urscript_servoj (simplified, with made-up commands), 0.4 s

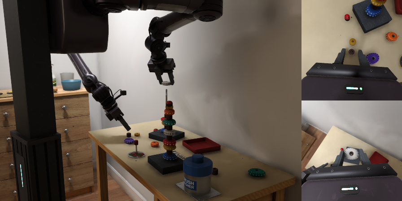R joints 84 36 -101 116 -57 -40 -41, 494 -39 1035, 54 20 -82, 35 -94 0, 46. L joints 54 46 -124 107 11 -43 -98, 371 113 813, 51 -24 -83, -43 -90 0, 40. Torso joints 862. Base. Camera -467 -968 1214, 67 72 -20, 73 -68 -2
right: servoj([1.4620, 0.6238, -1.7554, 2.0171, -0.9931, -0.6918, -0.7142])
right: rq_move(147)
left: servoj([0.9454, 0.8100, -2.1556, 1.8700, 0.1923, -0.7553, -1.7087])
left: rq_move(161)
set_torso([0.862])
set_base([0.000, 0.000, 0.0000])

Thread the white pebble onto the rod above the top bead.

right: servoj([1.4411, 0.5914, -1.7651, 1.9732, -0.9648, -0.7050, -0.7307])
right: rq_move(170)
left: servoj([0.9454, 0.8105, -2.1565, 1.8704, 0.1941, -0.7551, -1.7098])
set_base([0.000, 0.000, 0.0001])
